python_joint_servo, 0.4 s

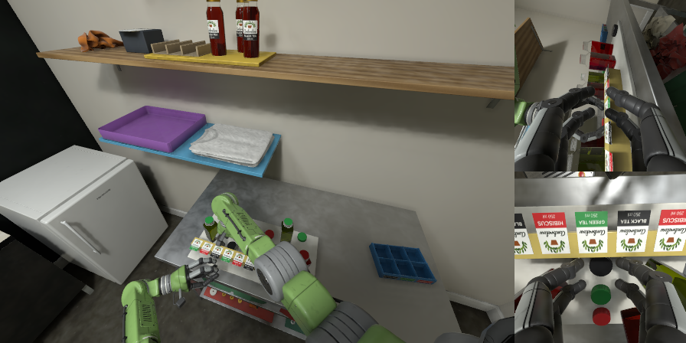R joints -32 32 34 17 31 -100 -7, 554 99 59, 0 0 -100, 34 94 0, 45, tips 18 -31 146, 18 31 146, -18 31 146, -18 -31 146. L joints 36 -16 40 43 125 -129 -61, 430 153 87, 33 -94 -10, -15 5 -99, 15, tips 18 16 147, 18 -16 146, -18 -15 147, -18 16 146. Torso joints 775. Base. Camera 118 0 831, 76 -2 -65, -3 -100 0
right.servo_j([-0.559, 0.563, 0.590, 0.301, 0.541, -1.750, -0.123])
right.gripper.move(0.045)
right.move_thumb(0.018, -0.031, 0.146)
right.move_index(0.018, 0.031, 0.146)
right.move_middle(-0.018, 0.031, 0.146)
right.move_ring(-0.018, -0.031, 0.146)
left.servo_j([0.622, -0.275, 0.707, 0.753, 2.174, -2.248, -1.069])
left.gripper.move(0.015)
left.move_thumb(0.018, 0.016, 0.147)
left.move_index(0.018, -0.016, 0.146)
left.move_middle(-0.018, -0.015, 0.147)
left.move_ring(-0.018, 0.016, 0.146)
torso.move(0.775)
base.move(0.000, 0.000, 0.000)

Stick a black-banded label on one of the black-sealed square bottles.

right.servo_j([-0.558, 0.617, 0.493, 0.291, 0.511, -1.682, -0.154])
right.move_ring(-0.018, -0.031, 0.147)
left.servo_j([0.624, -0.156, 0.621, 0.668, 2.153, -2.233, -1.129])
left.gripper.move(0.016)
left.move_index(0.018, -0.016, 0.147)
left.move_middle(-0.018, -0.016, 0.147)
left.move_ring(-0.018, 0.016, 0.147)
